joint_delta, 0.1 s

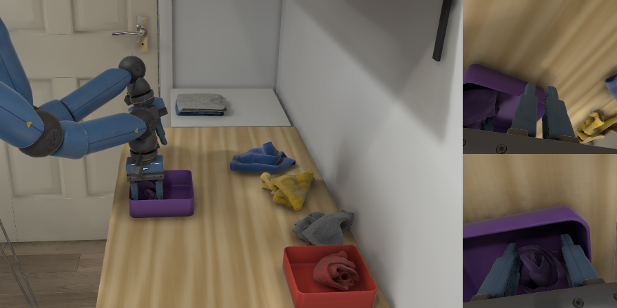R joints -50 38 44 -2 -81 -39, 450 219 809, 5 0 -100, -100 0 -5, 52. L joints 33 8 106 16 -100 -96, 481 400 897, 32 -12 -94, 88 39 25, 13. Torso joints 707. Base. Camera 501 -1135 1590, 11 90 -43, 99 -11 3

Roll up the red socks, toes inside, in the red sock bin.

R503496513500491496500 B500500500
